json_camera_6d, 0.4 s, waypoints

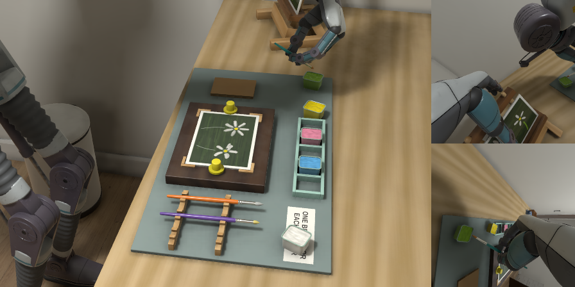R 176 -197 1289, -65 69 31, 48 69 -54, 2, tips 21 46 153, 34 68 155, 9 69 155. L 237 -469 1475, 1 78 63, -96 -18 23, 119, tips 21 13 152, 30 -130 154, 6 -130 154. Camera 781, -1 -78 -63
{"right": {"position": [0.176, -0.197, 1.289], "rotation": [0.589, 0.198, 0.783, 0.480, 0.694, -0.537], "gripper": 0.002, "thumb": [0.021, 0.046, 0.153], "index": [0.034, 0.068, 0.155], "middle": [0.009, 0.069, 0.155]}, "left": {"position": [0.237, -0.469, 1.475], "rotation": [-0.291, 0.601, -0.745, -0.957, -0.177, 0.230], "gripper": 0.119, "thumb": [0.021, 0.013, 0.152], "index": [0.030, -0.130, 0.154], "middle": [0.006, -0.130, 0.154]}}

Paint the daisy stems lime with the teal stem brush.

{"right": {"position": [0.178, -0.196, 1.292], "rotation": [0.594, 0.194, 0.780, 0.482, 0.691, -0.539], "gripper": 0.000, "thumb": [0.023, 0.061, 0.148], "index": [0.032, 0.061, 0.152], "middle": [0.008, 0.061, 0.151]}, "left": {"position": [0.237, -0.469, 1.474], "rotation": [-0.291, 0.601, -0.745, -0.957, -0.176, 0.231], "gripper": 0.119, "thumb": [0.021, 0.013, 0.152], "index": [0.030, -0.130, 0.154], "middle": [0.006, -0.130, 0.154]}}
